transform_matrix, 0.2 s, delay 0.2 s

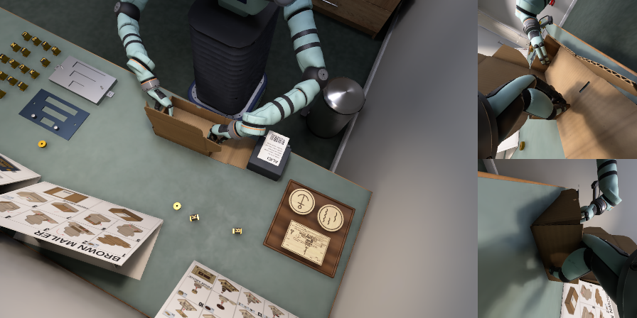R 614 27 21, 63 16 -76, -4 98 17, 6, tips 9 31 102, 18 48 103, 4 51 104. L 593 243 31, 22 -2 -98, -17 98 -6, 0, tips 13 -34 103, 18 -43 104, 2 -46 105. Base. Camera 977 441 1022, -34 -9 -93, -46 88 8
right matrix: -0.779 -0.042 0.626 0.614 0.077 0.984 0.162 0.027 -0.622 0.174 -0.763 0.021; gripper: 0.006; thumb: 0.009 0.031 0.102; index: 0.018 0.048 0.103; middle: 0.004 0.051 0.104
left matrix: -0.962 -0.167 0.217 0.593 -0.176 0.984 -0.022 0.243 -0.210 -0.059 -0.976 0.031; gripper: 0.000; thumb: 0.013 -0.034 0.103; index: 0.018 -0.043 0.104; middle: 0.002 -0.046 0.105
base: 0.000 0.000 0.000

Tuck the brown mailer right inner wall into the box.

right matrix: -0.762 -0.058 0.645 0.614 0.070 0.983 0.172 0.020 -0.644 0.176 -0.745 0.020; gripper: 0.000; thumb: 0.013 0.039 0.101; index: 0.018 0.046 0.103; middle: 0.004 0.049 0.104
left matrix: -0.961 -0.172 0.215 0.596 -0.180 0.983 -0.020 0.238 -0.208 -0.058 -0.976 0.031; thumb: 0.023 -0.062 0.087; index: 0.016 -0.028 0.096; middle: 0.004 -0.035 0.100
